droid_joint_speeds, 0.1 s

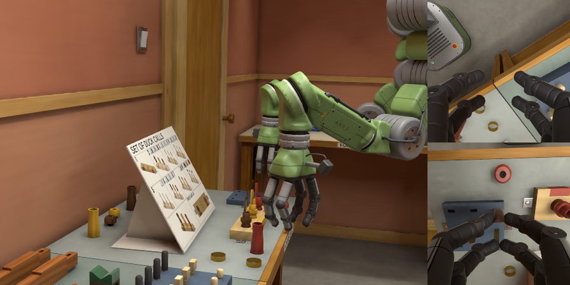R joints 2 -9 36 81 132 132 40, 481 -211 943, 6 0 -100, 0 100 0, 10, tips 19 -12 146, 18 14 146, -18 8 144, -18 -7 144. L joints 45 -20 46 89 115 154 -55, 320 440 983, 0 0 -100, 57 82 0, 36, tips 18 26 146, 18 -26 147, -18 -26 147, -18 26 147. Torso joints 847. Base. Camera 205 1490 1301, 26 -95 -15, -96 -26 3

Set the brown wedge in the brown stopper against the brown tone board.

[-0.60, -0.12, 0.16, 0.16, -0.29, 0.37, 0.33, 1.00, 0.000, 0.000, 0.000, 0.000, 0.000, 0.000, 0.000, 0.000, 0.000, 0.000, 0.000, 0.000, 0.00, 0.01, 0.00, 0.00, 0.00, 0.00, 0.00, 0.72, 0.000, 0.000, 0.000, 0.000, 0.000, 0.000, 0.000, 0.000, 0.000, 0.000, 0.000, 0.000, 0.000, 0.000, 0.000, 0.00]
